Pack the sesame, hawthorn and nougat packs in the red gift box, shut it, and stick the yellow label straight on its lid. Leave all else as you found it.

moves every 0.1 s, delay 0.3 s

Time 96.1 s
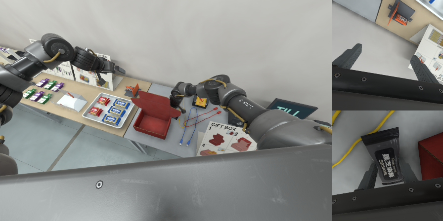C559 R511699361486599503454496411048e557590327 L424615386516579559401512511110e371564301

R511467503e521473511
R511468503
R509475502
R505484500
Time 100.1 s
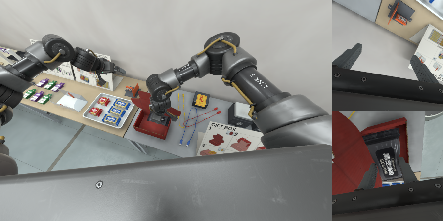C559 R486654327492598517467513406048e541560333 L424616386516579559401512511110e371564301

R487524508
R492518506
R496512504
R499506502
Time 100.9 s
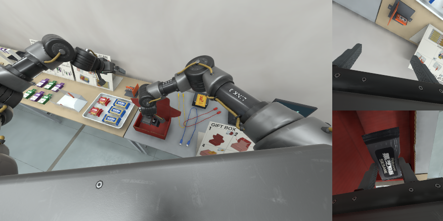C559 R475670332492598518468514406048e533571329 L424616386516579559401512511110e371564301

R501506501e496502499
R501514502
R502526504
R502534505
R502540505e501534489
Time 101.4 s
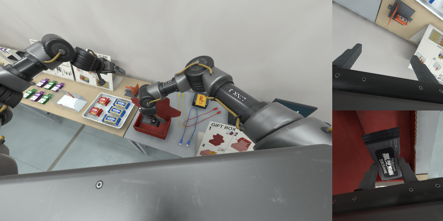C559 R475672333492598518468514406048e532572329 L424615386516579559401512511110e371564301

R502541505e501534488
R502537503e500531488
R502530502501499500500e500526489
R501521501e502520491
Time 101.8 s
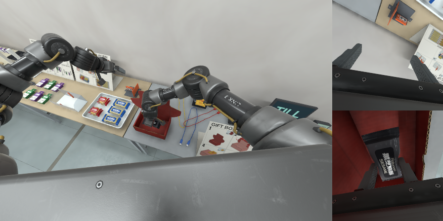C559 R475686335492598518468514406048e532583325 L424615386516579559401512511110e371564301

R501514500501500500521e502516493
R500507500
hold
hold
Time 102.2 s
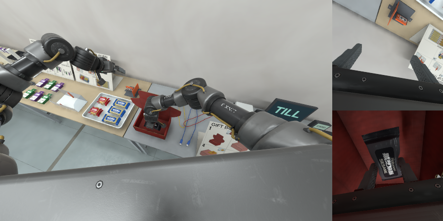C559 R476695335492598518469515406048e532591321 L424615386516579559401512511110e371564301

hold
hold
hold
hold
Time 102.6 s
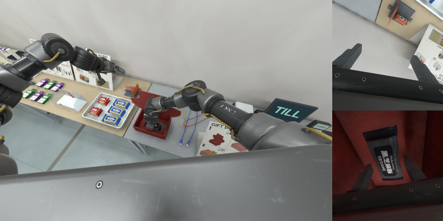C559 R476696335492598519468515406069e532592321 L424615386516579559401512511110e371564301

R500494500
R500488499
R500478499
R501470498499500501516
R504461495499500502500
R510458490498500504500
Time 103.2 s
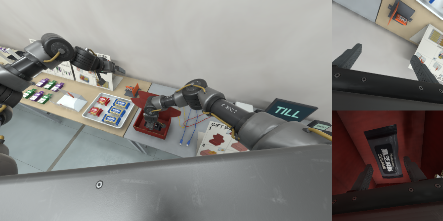C559 R476692335492598519468515406069e533590322 L424615386516579559401512511110e371564301

R517458484496499507500e539476520
R525461479494498510500e553479519
R533463474493498513500e567484516
R537465469492498515500
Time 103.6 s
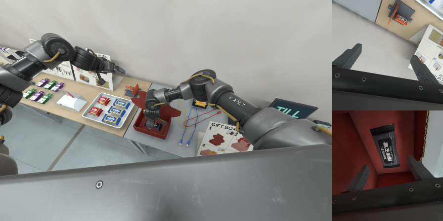C559 R479677332486598516468511406085e543582329 L425615386516579559401512511110e372564301

R541466467491498516500
R540466467491498517500
R540466467491498517500
R540465466491498517500
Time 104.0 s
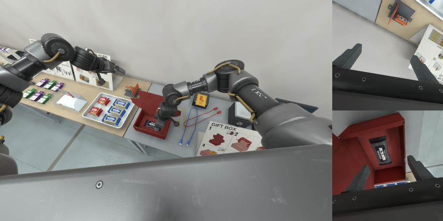C559 R492663321468595507470497405085e569577333 L424615386516579558401512511110e371564301

R541465466491498517500
R541467466491498517500e583495462
R542471467492498515500
R545477468493498512500
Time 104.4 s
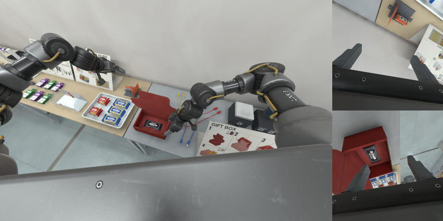C559 R507650308449586497474481405085e601576325 L424615386516579558401512511110e371564301

R547487468495498508500
R550496469
R552506469499499500500
R553511470500500497500
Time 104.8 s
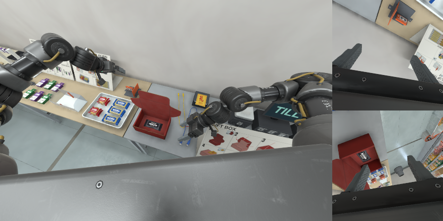C559 R523641296436576489480470407085e628573307 L424615386516579559401512511110e371564301

R554514470500500496500
R555514471501500496500
R554514470501500496500
R554514470501500496500
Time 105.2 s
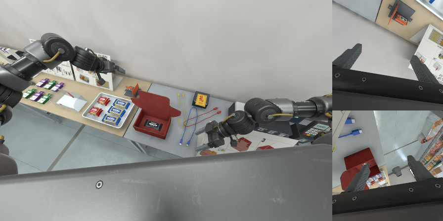C559 R543644285437577488480470407085e645570286 L424615386516579559401512511110e371564301

R554515471501500495500
R555515471501500495500
R555514471501500496500
R555514471501500496500
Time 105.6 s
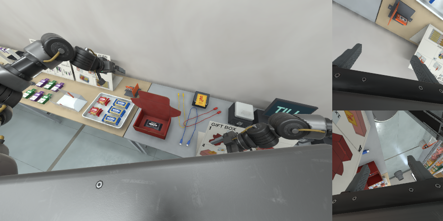C559 R563649273441580490479472406085e655562263 L424615386516579559401512511110e371564301

R555514471501500496500
R554514472501500495500e502477464
R555514471501500495500e500479467
R554514471501500495500e499481472
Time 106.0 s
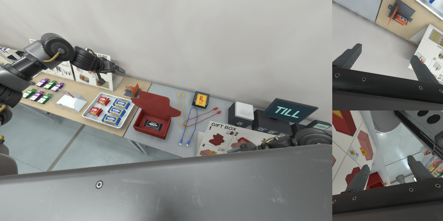C559 R584654262446583491477475406085e659551246 L424615386516579559401512511110e371564301

R555514470501500496500e498483479
R554514471501500496500e498487482
R555514472501501495500
R555514474501501495500
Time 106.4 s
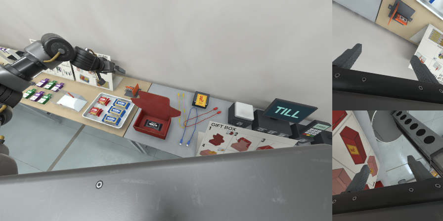C559 R605660251451587492476477406085e658544235 L424615386516579559401512511110e371564301

R556514479502500494500
R557513485503500494500
R559513494503500493500
R561513501503501492500
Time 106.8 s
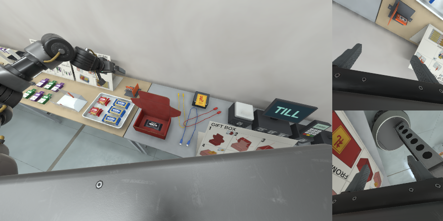C559 R623665241455589493474480406085e658541231 L424615386516579559401512511110e371564301

R562513507504501491500e501509504
R562513509505501491500
R562513511505500491500e502514516
R561512511504500491500e502517526
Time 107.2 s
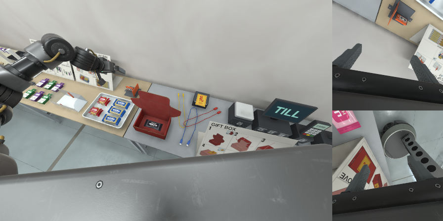C559 R646670239463593497472486405085e658542232 L424615386516579559401512511110e371564301

R555511510504501492500e501518528
R547510508503501493500e500520523
R535507506503500495500e500517517
R523505504502500496500e500514512
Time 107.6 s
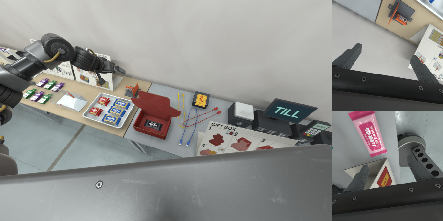C559 R671675243475597503470496405085e659549240 L424615386516579559401512511110e371564301

R511503501
R504501501
hold
hold
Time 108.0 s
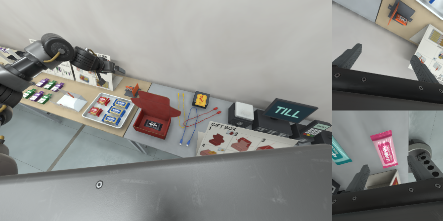C559 R682677245480598506470499405085e658554245 L424615386516579559401512511110e371564301

R498506501500500499495
R495513502
R490525503500499498500
R488533504499498497500e496527512
R487538505499497497500e495531510
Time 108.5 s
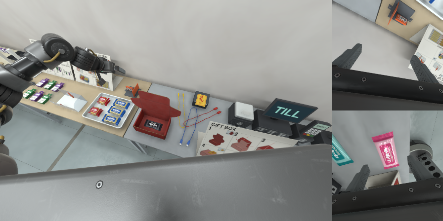C559 R682678245481598506470500405085e658556246 L424615386516579559401512511110e371564301

R488536503499498497500e495531507
R491530503
R494523502
R497515501
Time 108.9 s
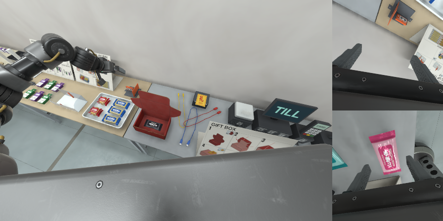C559 R677691246483598505473500404080e657567250 L424615386516579558401512511110e371564301

R498510500
hold
hold
hold
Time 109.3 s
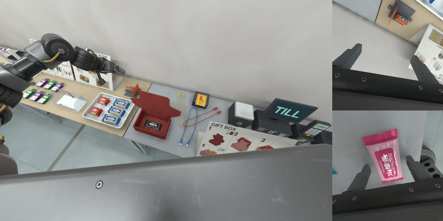C559 R675699247484599504473500404080e655574252 L424615386516579559401512511110e371564301

R500500500500500500469
hold
hold
hold
hold
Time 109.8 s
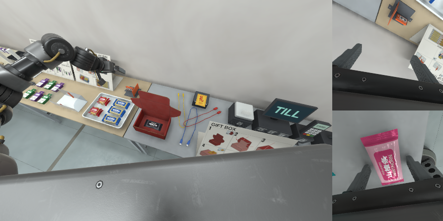C559 R675700247485599505473500404072e655574252 L424615386516579559401512511110e371564301

hold
hold
hold
hold
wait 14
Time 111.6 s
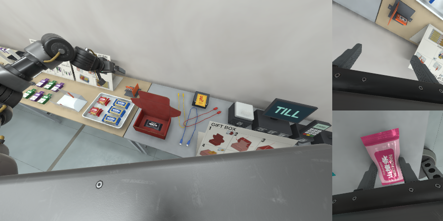C559 R675700247485599505473500404049e655575252 L424615386516579559401512511110e371564301

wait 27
R499498500
R499495500
R500488500
R501480501
R502472503
R501468504
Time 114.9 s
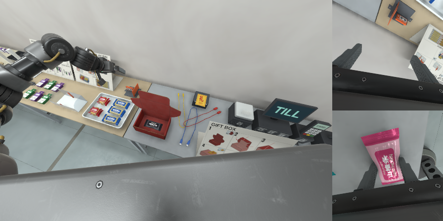C559 R675699247485599504473500404049e655572252 L424615386516579559401512511110e371564301

R501470504
R500477503
R500485502
hold
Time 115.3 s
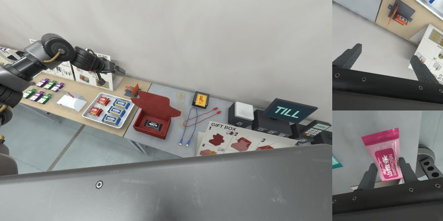C559 R676690248485599505473500404049e657563250 L424615386516579559401512511110e371564301

hold
hold
hold
R503496503
